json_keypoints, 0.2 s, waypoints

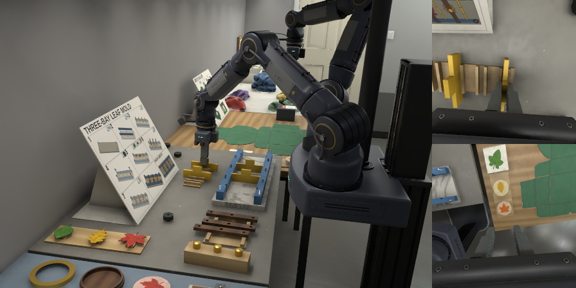R 200 -482 311, 0 0 -100, -7 -100 0, 34. L 480 -125 41, 0 0 -100, -7 -100 0, 8. Base. Camera 191 1263 570, 17 -94 -31, -98 -19 3
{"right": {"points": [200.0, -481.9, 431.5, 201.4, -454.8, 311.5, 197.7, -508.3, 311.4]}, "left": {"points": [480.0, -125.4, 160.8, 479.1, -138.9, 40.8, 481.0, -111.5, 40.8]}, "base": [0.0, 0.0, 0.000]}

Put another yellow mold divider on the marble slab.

{"right": {"points": [200.1, -482.0, 431.4, 201.5, -455.0, 311.5, 197.8, -508.5, 311.3]}, "left": {"points": [479.8, -125.3, 160.5, 479.3, -135.4, 40.5, 480.8, -115.2, 40.5]}, "base": [-0.1, -0.1, 0.000]}
